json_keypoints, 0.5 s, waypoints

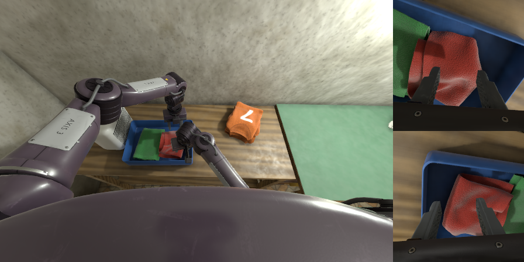R 409 71 98, 11 17 -98, -27 95 14, 48. L 545 116 90, -10 9 -99, 23 -97 -11, 50. Base. Head 0 60. Camera 123 0 779, 50 0 -87, 0 -100 0
{"right": {"points": [396.4, 50.2, 215.5, 418.3, 38.7, 93.4, 400.4, 103.2, 102.8]}, "left": {"points": [556.7, 105.2, 209.2, 552.8, 82.5, 86.4, 536.6, 150.2, 94.3]}, "base": [0.0, 0.0, 0.000], "head": [-0.001, 1.048]}

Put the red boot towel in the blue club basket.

{"right": {"points": [395.1, 56.2, 220.0, 427.9, 55.2, 99.7, 379.5, 102.1, 105.1]}, "left": {"points": [517.3, 170.5, 222.5, 535.1, 140.2, 102.8, 486.8, 188.8, 102.9]}, "head": [0.000, 1.047]}
